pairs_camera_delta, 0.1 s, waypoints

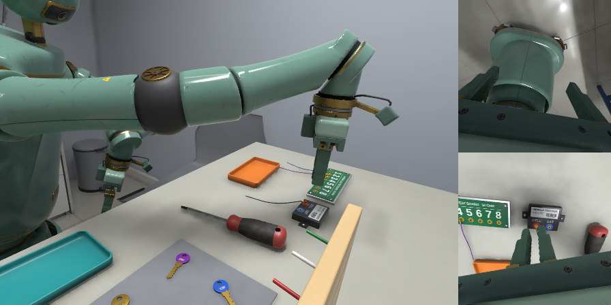R 169 45 502, -7 93 36, -27 33 -90, 13. L -354 149 766, -34 91 25, 30 36 -88, 110. Camera 1086, 6 -93 -35

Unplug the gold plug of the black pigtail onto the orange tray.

R: position x=+2 y=+0 z=+0 rotation rx=-0.2 ry=+0.2 rz=-0.6 | L: position x=+0 y=+0 z=+0 rotation rx=-0.1 ry=+0.2 rz=-0.5
